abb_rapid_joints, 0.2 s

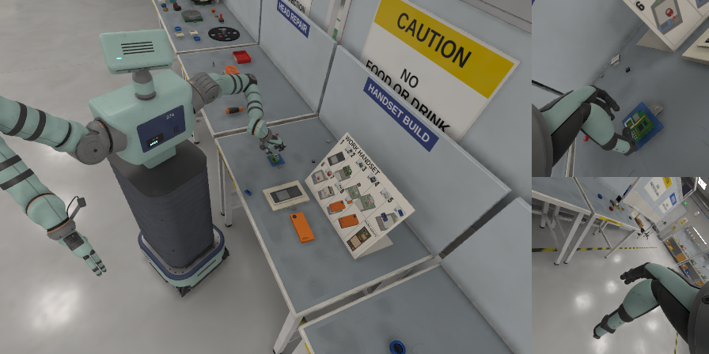R joints 20 147 -51 142 32 -5 98, 309 -412 208, 0 0 -100, 100 0 0, 81, tips 13 -10 103, 18 89 104, 3 90 105. L joints -15 70 -7 138 63 -121 147, 288 437 56, 1 3 -100, -42 -90 -3, 22, tips 14 -15 91, 14 -62 91, 5 -37 62. Torso joints 270. Base. Camera 884 -397 1041, -40 52 -75, 74 67 8
T_ROB_R: MoveAbsJ [19.9,147.1,-50.8,141.6,31.6,-5.0,97.9], vmax, fine, tool0;
T_ROB_R: g_MoveTo 80.6;
T_ROB_R: Set_thumb [12.6,-10.3,103.3];
T_ROB_R: Set_index [17.8,89.0,104.3];
T_ROB_R: Set_middle [3.4,89.6,105.3];
T_ROB_L: MoveAbsJ [-14.5,70.5,-6.7,138.0,62.6,-121.0,147.4], vmax, fine, tool0;
T_ROB_L: g_MoveTo 22.2;
T_ROB_L: Set_thumb [13.7,-14.9,90.5];
T_ROB_L: Set_index [13.7,-62.5,91.3];
T_ROB_L: Set_middle [5.1,-36.9,62.1];
Set_torso [270.0];
Set_base [0.0,0.0,0.0];

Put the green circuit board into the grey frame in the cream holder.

T_ROB_R: MoveAbsJ [20.0,147.0,-50.9,141.5,31.6,-5.0,97.9], vmax, fine, tool0;
T_ROB_L: MoveAbsJ [-12.7,68.6,-9.4,137.2,61.7,-122.1,148.4], vmax, fine, tool0;
T_ROB_L: g_MoveTo 19.0;
T_ROB_L: Set_thumb [13.5,-16.7,90.2];
T_ROB_L: Set_index [13.6,-59.9,91.3];
T_ROB_L: Set_middle [5.1,-36.6,61.5];
